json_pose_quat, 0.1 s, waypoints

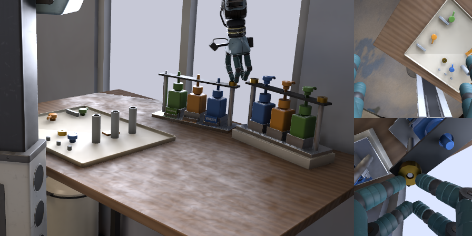R 507 -542 171, 6 -15 -99, 93 37 0, 9, tips 16 -15 129, 19 10 128, -19 5 129, -19 -7 129. L 471 145 452, 0 0 -100, 0 -100 0, 112, tips 19 66 131, 19 -66 131, -19 -66 131, -19 66 131. Base. Camera -1075 -464 478, 96 7 -28, 9 -99 6
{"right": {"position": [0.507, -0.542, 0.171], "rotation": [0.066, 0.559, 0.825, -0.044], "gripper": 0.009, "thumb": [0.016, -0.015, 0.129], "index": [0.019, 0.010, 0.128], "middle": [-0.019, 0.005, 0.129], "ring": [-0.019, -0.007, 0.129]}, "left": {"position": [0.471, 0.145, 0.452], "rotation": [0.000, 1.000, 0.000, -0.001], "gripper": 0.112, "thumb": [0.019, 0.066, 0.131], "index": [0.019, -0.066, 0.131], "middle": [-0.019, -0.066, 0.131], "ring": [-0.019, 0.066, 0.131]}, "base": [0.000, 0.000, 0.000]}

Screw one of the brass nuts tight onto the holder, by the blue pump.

{"right": {"position": [0.507, -0.542, 0.167], "rotation": [0.065, 0.562, 0.823, -0.045], "gripper": 0.040, "thumb": [0.018, -0.029, 0.131], "index": [0.019, 0.029, 0.131], "middle": [-0.019, 0.026, 0.131], "ring": [-0.019, -0.027, 0.131]}}
